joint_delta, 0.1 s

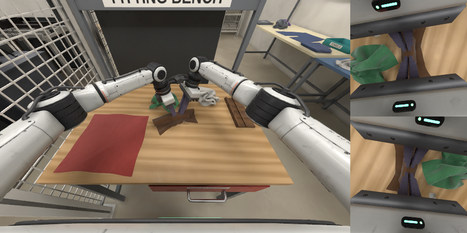R joints 78 2 -75 35 86 -85 -80, 598 -34 899, -9 24 -97, 94 34 0, 6. L joints 77 12 -81 62 81 -75 -22, 583 8 900, 9 -24 -97, -94 -33 0, 6. Torso joints 401. Base. Head 0 49. Camera 148 0 1368, 66 0 -75, 0 -100 0

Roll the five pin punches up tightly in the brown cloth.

R491522500544498500521502 L497504498516497500513502 B500500500 E500500
